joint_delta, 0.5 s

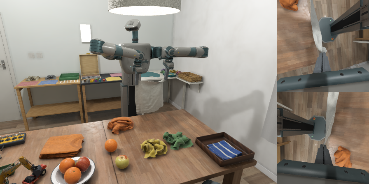R joints 104 25 -102 135 107 -73 14, 338 -67 312, -22 0 -97, 97 1 -22, 2. L joints 94 51 -85 142 110 -92 3, 334 217 336, -22 0 -98, -98 -1 22, 2. Torso joints 784. Base. Camera 1727 -461 712, -91 27 -32, 28 96 0

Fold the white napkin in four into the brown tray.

R444500475488491516481498 L451501463491481520483498 T501 B500500500
